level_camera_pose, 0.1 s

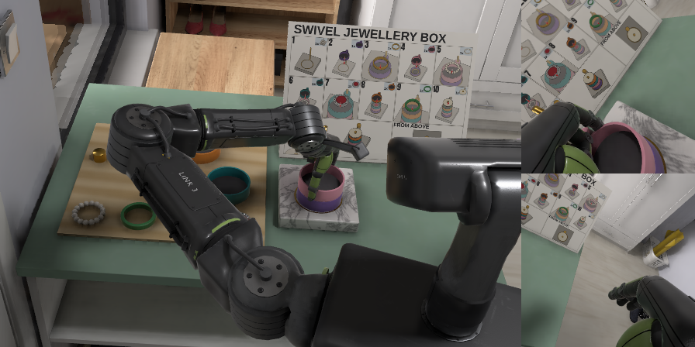R 501 630 770, 0 100 0, 30 0 95, 96, tips 15 -12 123, 21 106 124, 4 106 125, -13 107 122, -28 104 102. L 183 871 1017, 1 100 2, -44 2 -90, 62, tips 17 5 125, 16 -98 126, 7 -45 63, -10 -43 56, -22 -42 51. Base. Camera 951, 4 65 76, 100 -7 0
R625658443500600500530500595096t500500500i500500500m500500500r500500500l500500500 L546718504501600502456502410062t500500500i500500500m500500500r500500500l500500500 B500500500

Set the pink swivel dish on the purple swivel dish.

L546718504500600502456502410065t500503500i501496499
